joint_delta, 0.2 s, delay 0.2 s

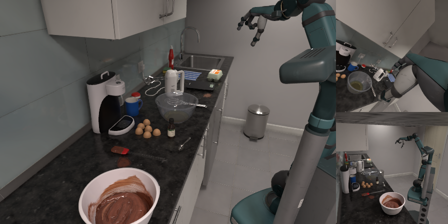R joints -5 -17 52 81 6, 357 47 534, 46 10 -88, 89 1 46, 55, tips 15 -1 124, 16 94 125, 6 44 74. Torso joints 441. Camera -326 700 675, 80 -38 -47, -43 -90 1

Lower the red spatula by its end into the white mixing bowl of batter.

R426497642372566476t501516483i500484483m500500500
